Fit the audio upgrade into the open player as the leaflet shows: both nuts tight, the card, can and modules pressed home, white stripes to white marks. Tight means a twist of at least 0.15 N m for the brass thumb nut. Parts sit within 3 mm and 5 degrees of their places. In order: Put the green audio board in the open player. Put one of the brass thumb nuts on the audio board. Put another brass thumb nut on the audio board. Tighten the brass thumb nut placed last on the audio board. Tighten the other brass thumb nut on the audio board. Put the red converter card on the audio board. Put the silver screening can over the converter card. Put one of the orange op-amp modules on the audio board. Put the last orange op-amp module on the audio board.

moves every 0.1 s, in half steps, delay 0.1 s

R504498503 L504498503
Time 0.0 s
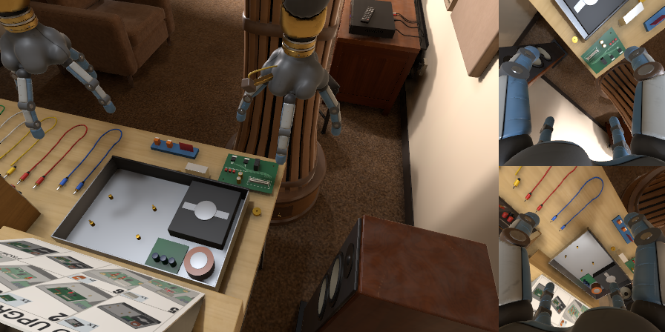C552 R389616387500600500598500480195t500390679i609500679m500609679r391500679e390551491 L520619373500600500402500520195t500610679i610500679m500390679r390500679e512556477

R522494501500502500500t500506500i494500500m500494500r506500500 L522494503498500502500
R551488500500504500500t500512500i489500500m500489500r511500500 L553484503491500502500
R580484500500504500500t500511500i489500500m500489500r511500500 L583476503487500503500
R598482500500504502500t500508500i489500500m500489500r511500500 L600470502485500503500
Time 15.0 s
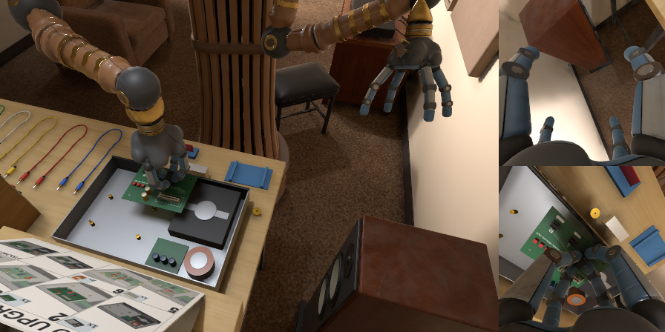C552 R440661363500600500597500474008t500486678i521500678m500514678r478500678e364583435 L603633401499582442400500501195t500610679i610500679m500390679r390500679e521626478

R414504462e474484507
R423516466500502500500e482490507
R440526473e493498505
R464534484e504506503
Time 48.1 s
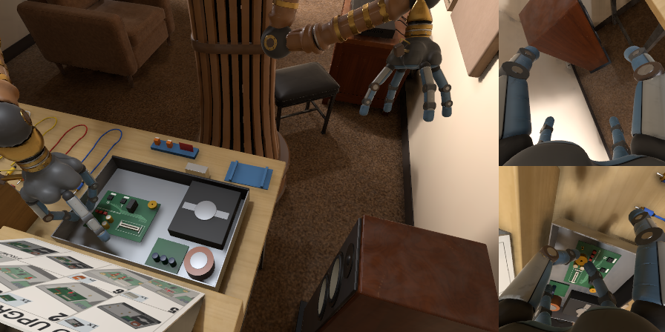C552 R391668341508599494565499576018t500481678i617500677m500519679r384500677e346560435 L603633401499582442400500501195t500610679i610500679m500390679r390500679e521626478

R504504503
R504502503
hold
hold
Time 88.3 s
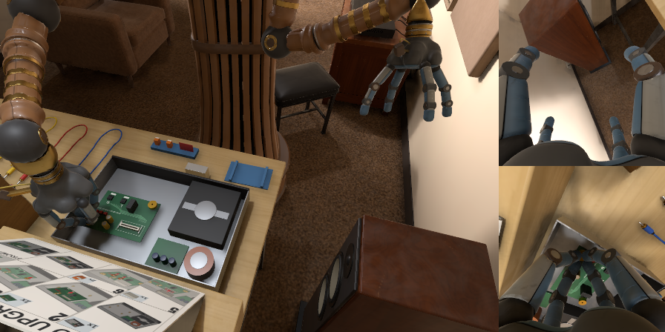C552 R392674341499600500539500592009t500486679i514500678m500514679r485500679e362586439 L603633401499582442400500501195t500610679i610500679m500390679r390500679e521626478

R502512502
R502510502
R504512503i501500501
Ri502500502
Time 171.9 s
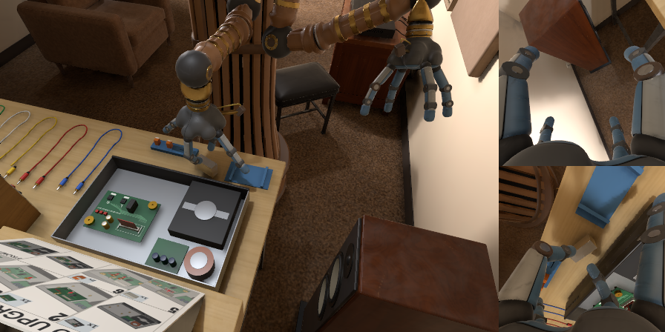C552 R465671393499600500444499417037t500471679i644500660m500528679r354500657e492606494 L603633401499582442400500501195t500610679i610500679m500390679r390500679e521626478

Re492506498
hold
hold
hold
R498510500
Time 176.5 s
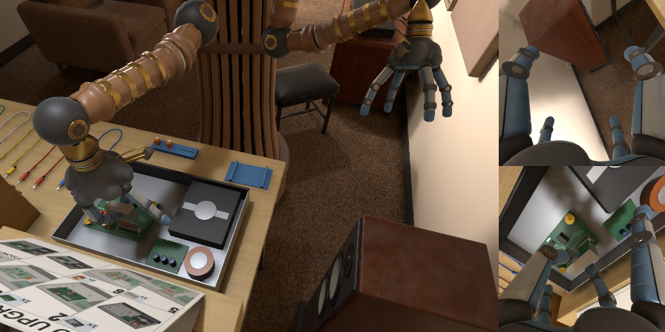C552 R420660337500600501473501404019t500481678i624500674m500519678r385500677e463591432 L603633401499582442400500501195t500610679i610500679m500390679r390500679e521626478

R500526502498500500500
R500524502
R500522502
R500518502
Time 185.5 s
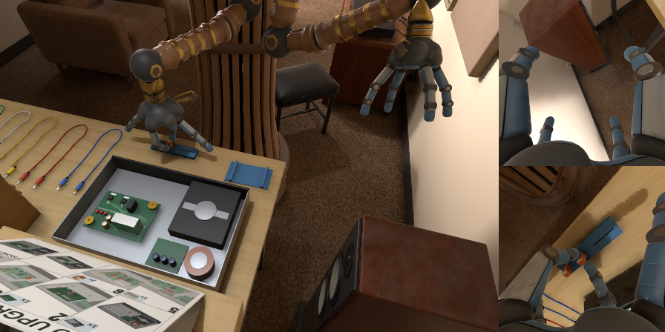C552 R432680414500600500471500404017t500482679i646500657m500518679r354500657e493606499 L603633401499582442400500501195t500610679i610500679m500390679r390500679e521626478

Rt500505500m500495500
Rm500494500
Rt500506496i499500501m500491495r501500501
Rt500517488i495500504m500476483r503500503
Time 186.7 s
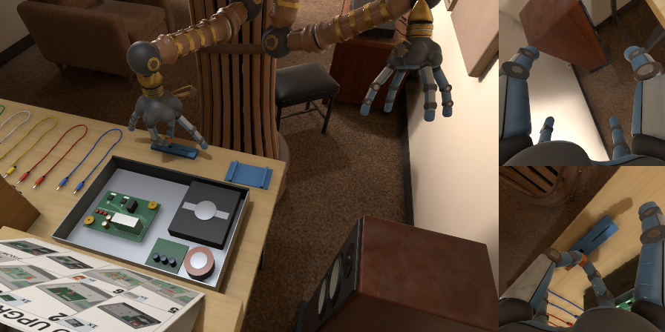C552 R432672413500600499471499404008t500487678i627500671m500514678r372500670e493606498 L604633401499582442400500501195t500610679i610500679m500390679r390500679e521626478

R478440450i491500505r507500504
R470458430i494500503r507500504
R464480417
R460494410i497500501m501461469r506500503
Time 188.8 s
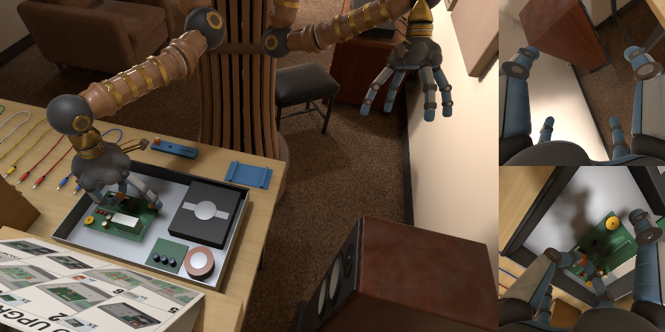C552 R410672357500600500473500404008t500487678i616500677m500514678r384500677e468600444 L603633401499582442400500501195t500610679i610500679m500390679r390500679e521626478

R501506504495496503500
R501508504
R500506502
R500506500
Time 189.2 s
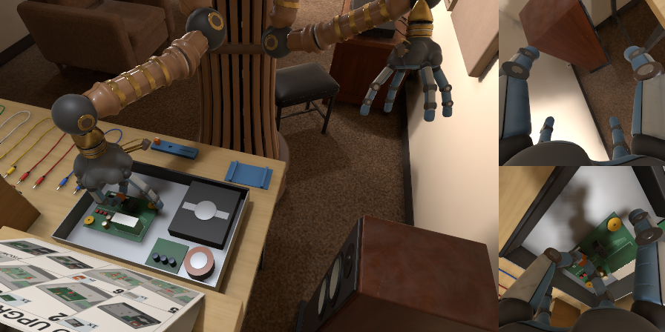C552 R410674357499600498474498403008t500487678i616500677m500514678r384500677e468601446 L603633401499582442400500501195t500610679i610500679m500390679r390500679e521626478

R500506502
hold
hold
R500504502t500526482i499500500m500461468
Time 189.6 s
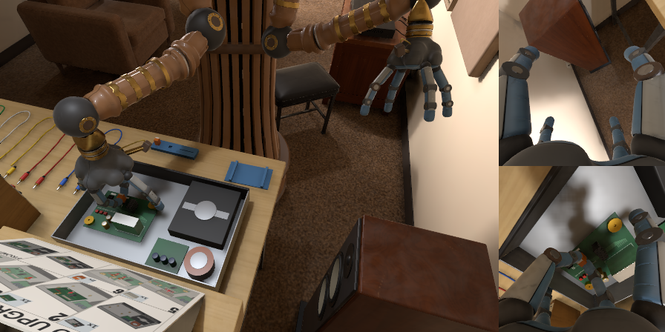C552 R410675357499600498474498403008t500487678i616500677m500514678r384500677e468602447 L603633401499582442400500501195t500610679i610500679m500390679r390500679e521626478

R498506502
R498510502
R498514502
R498516502e499498496
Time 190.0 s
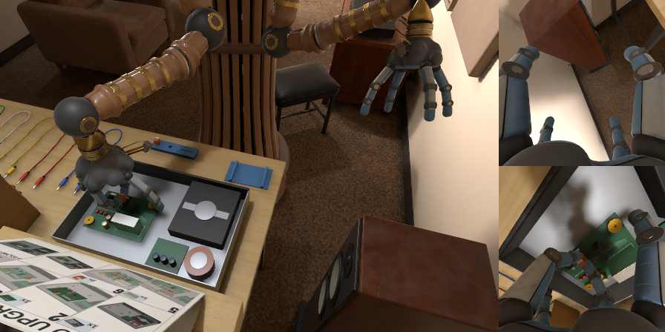C552 R410675357499600497474497403008t500487678i615500677m500514678r384500677e467602447 L604633401499582442400500501195t500610679i610500679m500390679r390500679e521626478

R498520502
Rt500527481m501462470
hold
R498510502
R498504502
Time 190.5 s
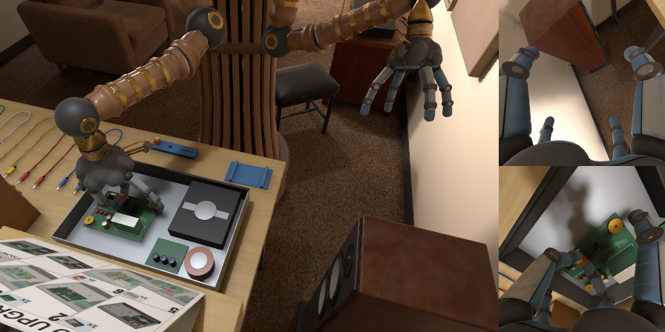C552 R410675357499600497474497403008t500487678i615500677m500514678r384500677e468601446 L604633401499582442400500501195t500610679i610500679m500390679r390500679e521626478

R500498502
R500494502
R500494502
hold
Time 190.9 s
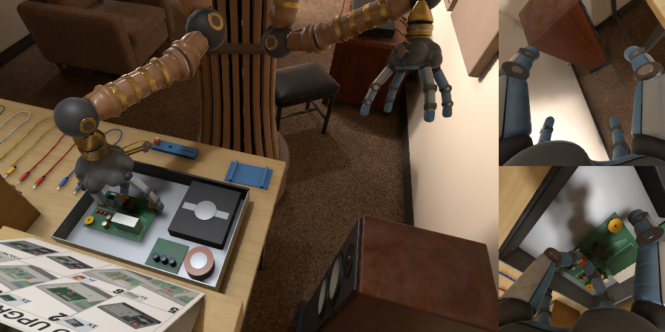C552 R410675357499600498474498403008t500487678i615500677m500514678r384500677e468601446 L603633401499582443400500501195t500610679i610500679m500390679r390500679e521626478

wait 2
R500496502
R500498502t500521486m500469478
Rt500507496m500489494
Rt500499500m500501500
Rt500499500m500501500
Rt500499499m500501499
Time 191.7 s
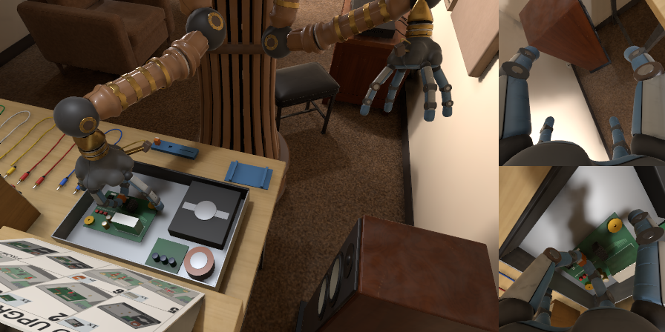C552 R410675357499600498474497403012t500485678i615500677m499516679r384500677e468601446 L603633401499582442400500501195t500610679i610500679m500390679r390500679e521626478

Rt500498499m500501499
Rt500497499i502500499m500503499r498500499
Rt500497500m500503500
Ri507500497r493500497
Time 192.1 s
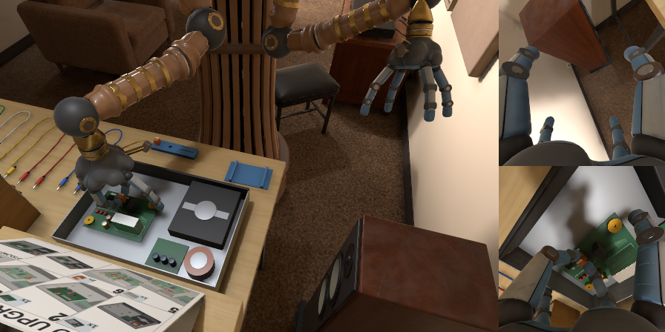C552 R410675357499600498474498403017t500482677i616500676m499518678r384500676e468601446 L603633401499582442400500501195t500610679i610500679m500390679r390500679e521626478

Rt500498501i517500491r483500491
Ri520500488m501501501r480500488
Ri518500488r484500489
Ri513500491r488500490
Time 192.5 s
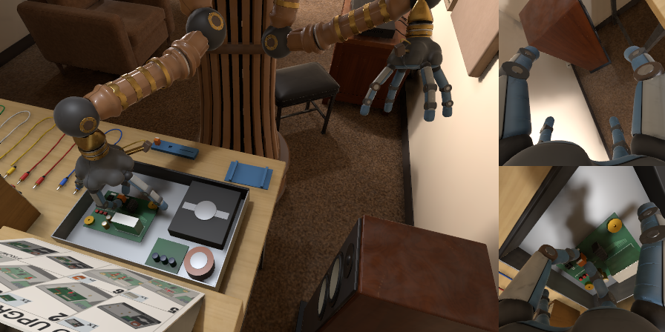C552 R410675357499600498474498403021t500480678i631500669m499520678r368500669e468601446 L603633401499582442400500501195t500610679i610500679m500390679r390500679e521626478

R497496504i508500494m500501500r492500493
R498476508i504500496r494500495
R501454516t500498501i502500498m500501500r497500498
R508446539m500501500r498500499e525498517
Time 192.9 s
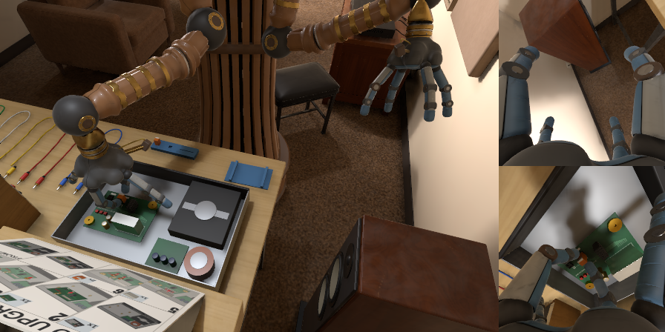C552 R410673358499600498474498403022t500480678i644500659m500521679r356500659e468601447 L603633401499582442400500501195t500610679i610500679m500390679r390500679e521626478

R511452564e531508537
R515470583502502500500e529520555
R517488595e525526568
R518498600504502499500e521528574
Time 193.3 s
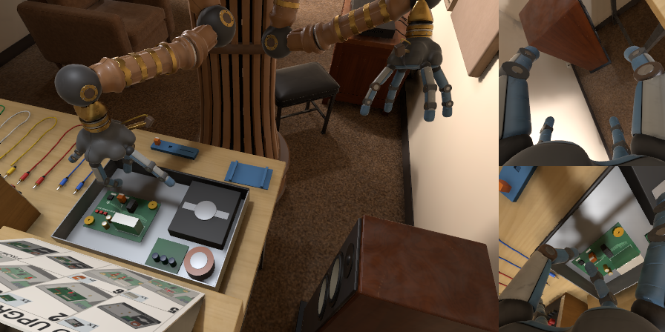C552 R413663372499600497474497404025t500478679i646500658m500522679r354500657e476605460 L603633401499582442400500501195t500610679i610500679m500390679r390500679e521626478

R518500600e521524574
R516502599e521520576
R518502600e521514576
R518504600505502497500e540492562
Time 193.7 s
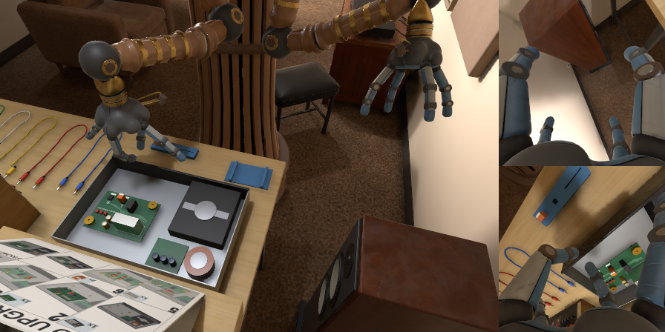C552 R417663394499600497473497404025t500478679i646500658m500522679r354500658e482610479 L603633401499582442400500501195t500610679i610500679m500390679r390500679e521626478

R516508597e557474549
R515524587e547478551
R513540572
R506548548
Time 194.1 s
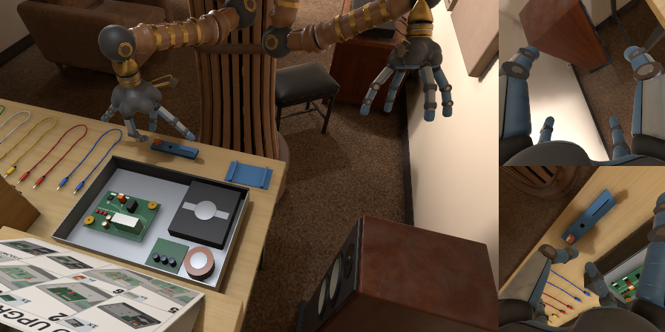C552 R421666413500600498472498404025t500478679i646500658m500522679r354500658e492606492 L604633401499582442400500501195t500610679i610500679m500390679r390500679e521626478

R501546525
R500528508
R499508504502502500500
hold
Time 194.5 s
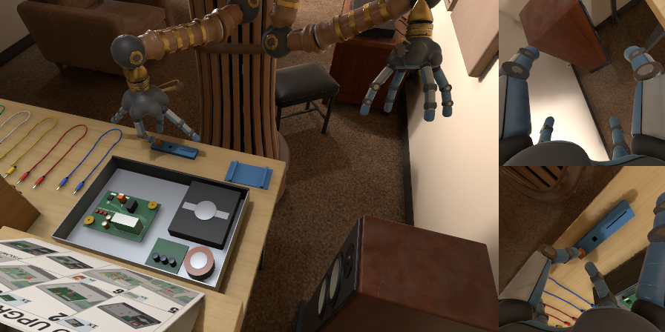C552 R422674418500600499472499404025t500478679i646500658m500522679r354500658e492606495 L603633401499582442400500501195t500610679i610500679m500390679r390500679e521626478

hold
R496480501499500496500
R494466501499500494500
R493492503499502494500
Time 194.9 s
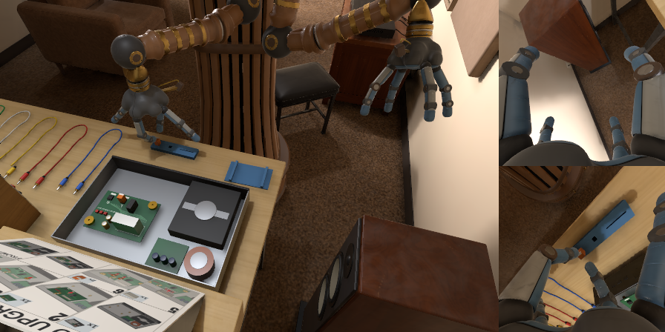C552 R422671418502600499471499404025t500478679i646500658m500522679r354500658e492606493 L604633401499582442400500501195t500610679i610500679m500390679r390500679e521626478

R495524503499502494500
R498524502
R498508502
R498500502498500500500
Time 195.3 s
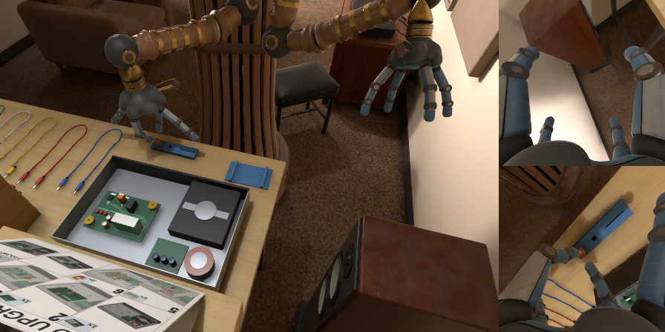C552 R421674418505600499471500404025t500478679i646500658m500522679r354500658e491606492 L603633401499582442400500501195t500610679i610500679m500390679r390500679e521626478

hold
hold
R499514504
R499528504
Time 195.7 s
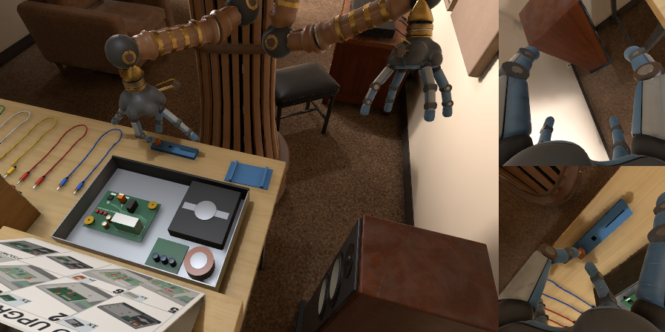C552 R421674418505600498471500404025t500478679i646500658m500522679r354500658e492606492 L603633401499582442400500501195t500610679i610500679m500390679r390500679e521626478

R498532502
R498526502
R498514502
hold
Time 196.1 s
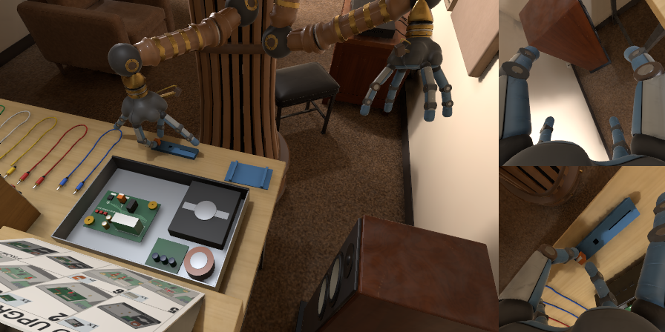C552 R421680418505600498471500404025t500478679i646500658m500522679r354500658e491607493 L603633401499582442400500501195t500610679i610500679m500390679r390500679e521626478

hold
hold
Rt500506500m500495500
hold
Rt500506500m500495500
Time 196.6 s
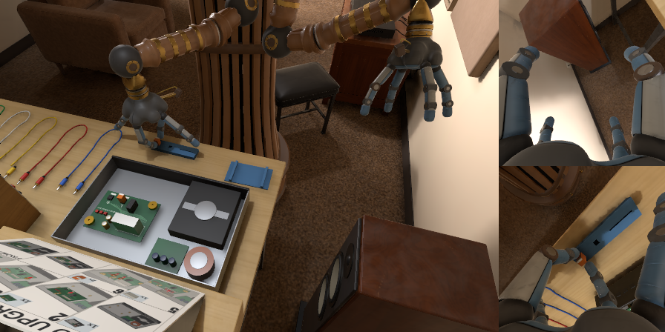C552 R421680418505600498471500404017t500482679i646500658m500519679r354500658e491607493 L603633401499582442400500501195t500610679i610500679m500390679r390500679e521626478

Rt500506500m500494500
Rt500506500m500495500
Rt500506496i499500501m500492495
Rt500517489i494500505m500476484r504500503
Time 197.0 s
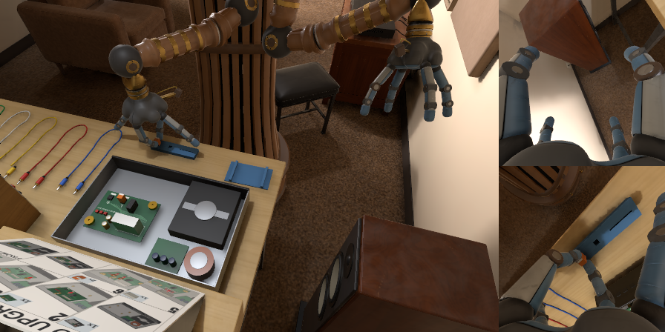C552 R421680418505600498471500404011t500486680i646500658m500516680r354500658e491607493 L603633401499582442400500501195t500610679i610500679m500390679r390500679e521626478

Rt500526480i492500506m500463471r507500506
R498494502t500528479i492500506m500460468r508500506
R498484502t500528480i492500506r508500506
R498468502i492500505r508500506
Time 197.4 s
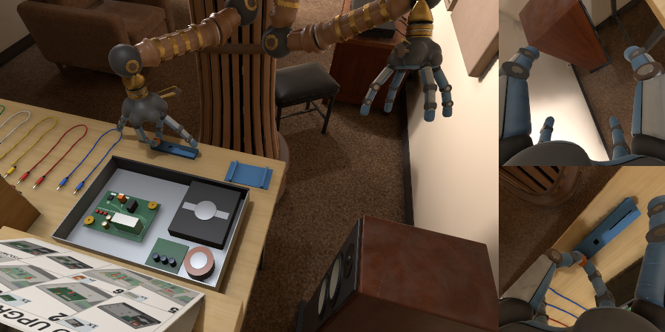C552 R421679418505600498471499404008t500488678i636500665m500515678r363500665e491607493 L603633401499582442400500501195t500610679i610500679m500390679r390500679e521626478

R496450497i492500505r508500505
R492438482i492500505r508500505
R483436462t500527481i492500505r508500505
R474448439i492500504r508500505
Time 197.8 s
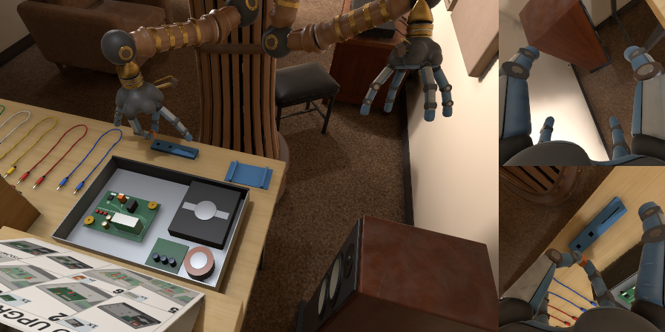C552 R420666413505600498471499404008t500488678i626500671m500515678r373500671e490606487 L604633401499582442400500501195t500610679i610500679m500390679r390500679e521626478

R467470422i492500504r509500505
R463488413500498500500i493500504
R462496408
R462500408498498500500i496500502r503500501
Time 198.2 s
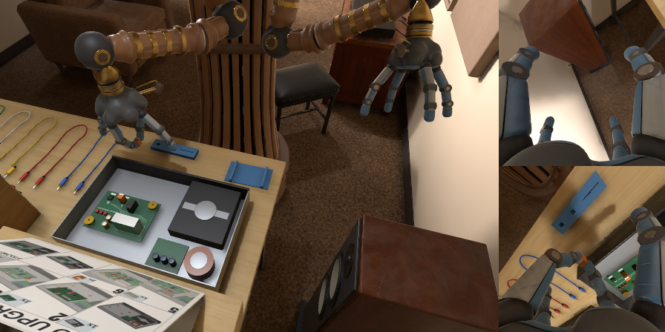C552 R413662394505600500471501404008t500488678i618500676m500515678r381500676e480608470 L603633401499582442400500501195t500610679i610500679m500390679r390500679e521626478

R464500409
R464500409m500460468r503500501
R464500409e464472419
R467508413496498501500e465470425
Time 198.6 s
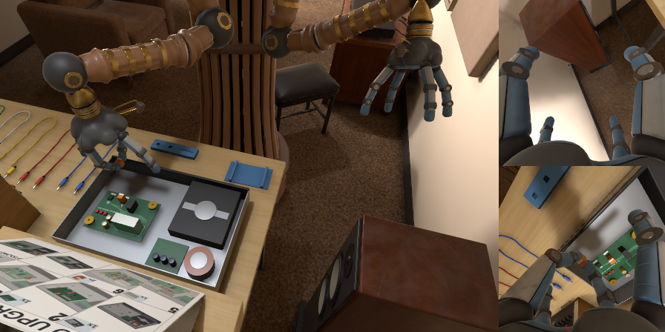C552 R405663374505600500472502404008t500488678i615500677m500515678r384500677e471603451 L603633401499582442400500501195t500610679i610500679m500390679r390500679e521626478

R469518422e462474437
R475528442
R487536467
R495532485
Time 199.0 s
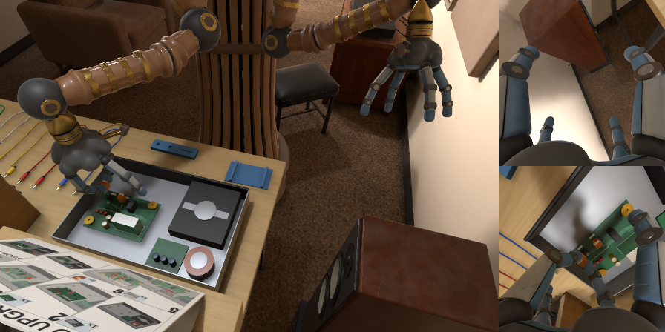C552 R400669361505600500473501404008t500488678i615500677m500515678r384500677e464600441 L603633401499582442400500501195t500610679i610500679m500390679r390500679e521626478

R499522496
R500512500
R500506502498500500500
hold
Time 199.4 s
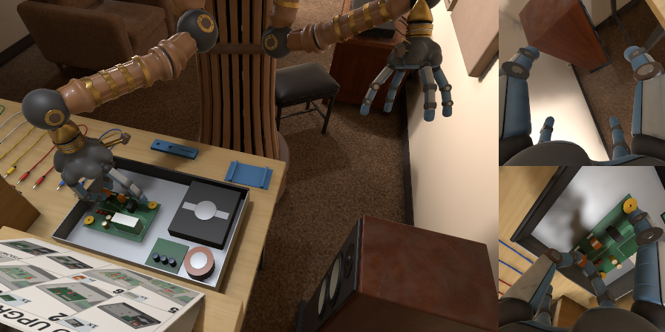C552 R400672360505600498473500404008t500488678i615500677m500515678r384500677e463600442 L603633401499582442400500501195t500610679i610500679m500390679r390500679e521626478

hold
R500500502
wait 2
R501500504498500502500
R503502505
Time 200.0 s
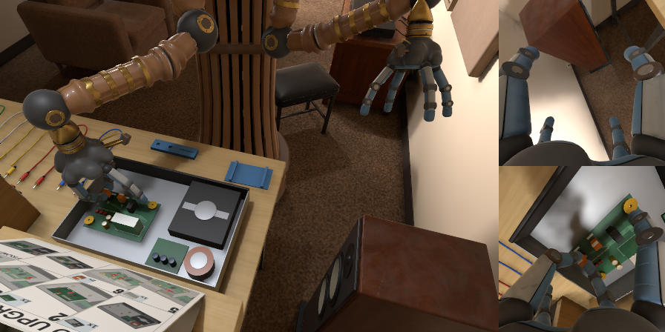C552 R400672360505600498473499404008t500488678i615500677m500515678r384500677e463601442 L603633401499582442400500501195t500610679i610500679m500390679r390500679e521626478

R503504505498500502500
R502506502
R500508502
R498506502
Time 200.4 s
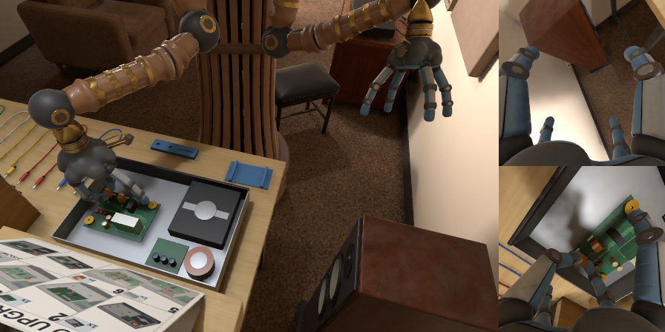C552 R400674360504600497473498404008t500488678i615500677m500515678r384500677e463602444 L603633401499582442400500501195t500610679i610500679m500390679r390500679e521626478

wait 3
R498502502
hold
R496502501
Rm499459467
hold
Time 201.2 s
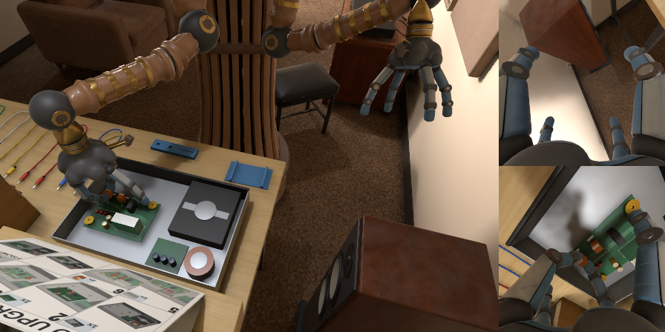C552 R400674360504600497473498404008t500488678i615500677m500515678r384500677e463602444 L603633401499582442400500501195t500610679i610500679m500390679r390500679e521626478

R500498502
hold
hold
hold
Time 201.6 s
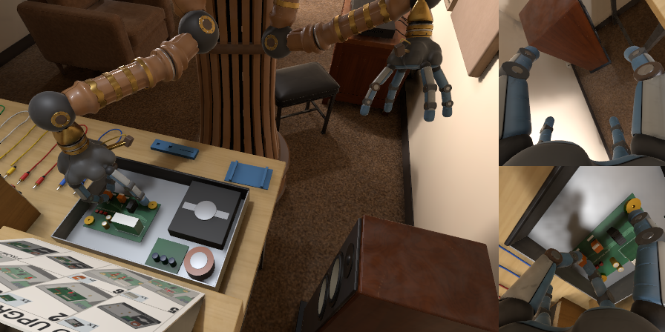C552 R400674360504600497473498404008t500488678i615500677m500515678r384500677e463602444 L603633401499582442400500501195t500610679i610500679m500390679r390500679e521626478

R500504502
R500508502
R498508502
R498512502
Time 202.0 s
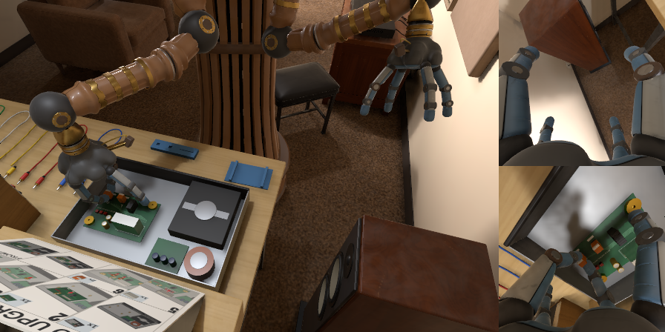C552 R400675360504600497473498404008t500488678i615500677m500515678r384500677e463602444 L603633401499582442400500501195t500610679i610500679m500390679r390500679e521626478

R498516502
R498518502
hold
Rt500528480m500461469
R498510502
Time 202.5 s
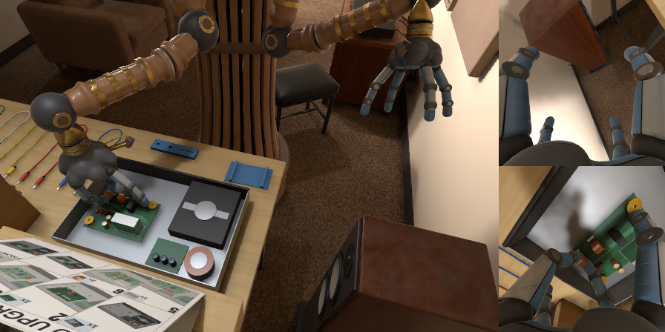C552 R400675360504600496473498404008t500488678i615500677m500515678r384500677e463602444 L604633401499582442400500501195t500610679i610500679m500390679r390500679e521626478

R497504504
R498498502
R500492502
hold
